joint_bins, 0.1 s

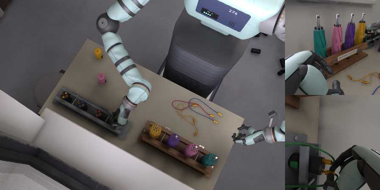R joints 54 40 -65 93 30 -90 62, 585 -198 94, 31 -60 -73, 91 41 5, 0, tips 14 30 90, 16 47 92, 5 37 54. L joints -1 50 3 111 111 -71 27, 390 269 141, -18 -68 -71, -97 26 0, 8, tips 15 -25 90, 15 -54 91, 5 -36 62. Torso joints 266. Base. Camera 754 12 1312, -26 -12 -96, -48 88 2

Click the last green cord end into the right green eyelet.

128 131 126 130 126 135 124 0 128 131 126 128 125 126 128 128 128 128 128 128 128 128 128 128 27 128 128 128 128 128 128 128 128 128 128 128 128 128
